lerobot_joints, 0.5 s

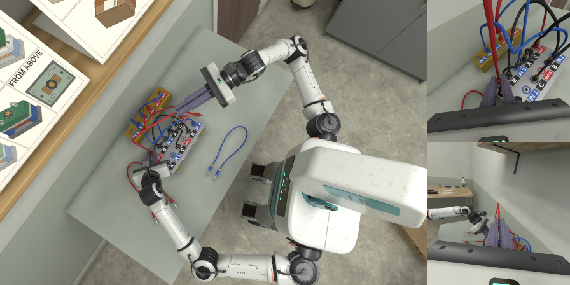R joints 94 61 -56 114 -91 51 17, 540 -135 408, 71 65 -27, 68 -74 0, 5. L joints 78 18 -64 64 -98 62 -18, 673 -12 118, 37 -59 -72, -84 -54 0, 13. Torso joints 324. Base. Camera 371 91 1085, 6 -22 -97, -97 -24 0
{"right_j1.pos": 94.0, "right_j2.pos": 61.5, "right_j3.pos": -56.1, "right_j4.pos": 113.8, "right_j5.pos": -90.9, "right_j6.pos": 51.1, "right_j7.pos": 17.3, "right_grip.pos": 4, "left_j1.pos": 78.1, "left_j2.pos": 17.7, "left_j3.pos": -63.9, "left_j4.pos": 64.3, "left_j5.pos": -97.8, "left_j6.pos": 62.3, "left_j7.pos": -17.8, "left_grip.pos": 10, "t1.pos": 323.9, "forward.pos": 0.0, "left.pos": 0.0, "turn_left.pos": 0.0}

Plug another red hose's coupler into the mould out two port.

{"right_j1.pos": 93.9, "right_j2.pos": 61.4, "right_j3.pos": -56.1, "right_j4.pos": 113.5, "right_j5.pos": -90.7, "right_j6.pos": 51.1, "right_j7.pos": 17.0, "right_grip.pos": 0, "left_j1.pos": 77.0, "left_j2.pos": 17.1, "left_j3.pos": -64.5, "left_j4.pos": 62.6, "left_j5.pos": -97.6, "left_j6.pos": 62.1, "left_j7.pos": -19.0, "left_grip.pos": 0, "t1.pos": 323.6, "forward.pos": 0.0, "left.pos": -0.1, "turn_left.pos": 0.0}
